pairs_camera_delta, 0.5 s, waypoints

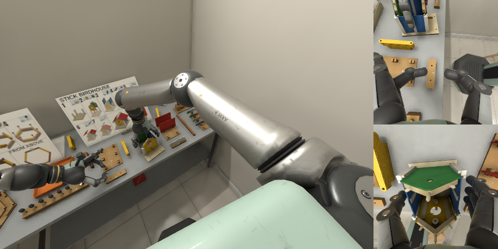R -233 82 756, 0 67 74, 73 -51 46, 116, tips 0 -67 145, 23 66 147, 0 66 147, -23 66 147. L -360 202 585, 58 18 79, 56 62 -55, 29, tips 0 24 129, 23 -100 131, 0 -23 131, -23 -101 131. Base. Camera 681, 0 -67 -74

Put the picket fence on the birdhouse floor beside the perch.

R: position x=+1 y=-5 z=-5 grip=+1 thumb thumb_x=+0 thumb_y=-1 thumb_z=+0 index index_x=+0 index_y=+0 index_z=+1 middle middle_x=+0 middle_y=+0 middle_z=+0 ring ring_x=+0 ring_y=+0 ring_z=+0 | L: position x=-3 y=-3 z=+0 rotation rx=-0.5 ry=+1.5 rz=+6.2 grip=-3 thumb thumb_x=+0 thumb_y=+0 thumb_z=+0 index index_x=+0 index_y=-2 index_z=-2 middle middle_x=+0 middle_y=+5 middle_z=-2 ring ring_x=+0 ring_y=-1 ring_z=-1 | base forward=+0 left=+0 turn_left=+0.0
